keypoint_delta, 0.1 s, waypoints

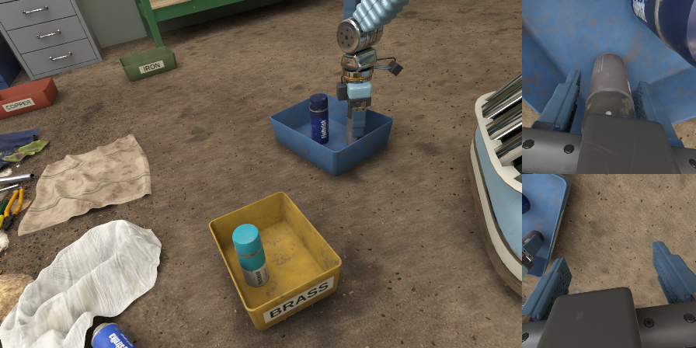R 218 223 921, 0 100 0, 35 0 94, 94. L 181 420 701, 0 100 0, 8 0 100, 62. Camera 484, -9 61 79, 99 15 0

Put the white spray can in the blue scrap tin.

R500499500499501500499500500 L501440500499500500497500500
